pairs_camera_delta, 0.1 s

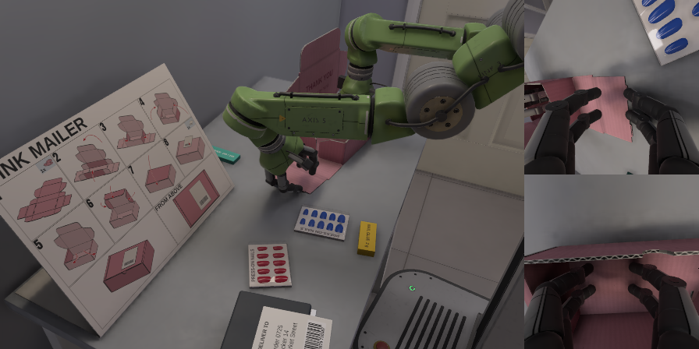R 234 -121 1150, -1 80 60, -62 47 -63, 50, tips 18 -33 147, 18 33 146, -18 33 147, -18 -33 147. L 81 1 967, 41 44 80, -62 78 -11, 31, tips 19 24 147, 18 -23 147, -18 -22 146, -18 30 148. Base. Camera 612, 0 -80 -60

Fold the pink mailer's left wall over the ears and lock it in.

R: position x=+2 y=+9 z=+6 rotation rx=-0.3 ry=+0.2 rz=-0.4 grip=+9 thumb thumb_x=+0 thumb_y=+0 thumb_z=+0 index index_x=+0 index_y=+8 index_z=+2 middle middle_x=+0 middle_y=+0 middle_z=+0 ring ring_x=+0 ring_y=+0 ring_z=+1 | L: position x=+1 y=-7 z=-2 rotation rx=+5.6 ry=+4.0 rz=-4.5 grip=-1 thumb thumb_x=+0 thumb_y=-1 thumb_z=+0 index index_x=+0 index_y=+0 index_z=+0 middle middle_x=+0 middle_y=+0 middle_z=+0 ring ring_x=+0 ring_y=-11 ring_z=-1 | base forward=+0 left=+0 turn_left=+0.0
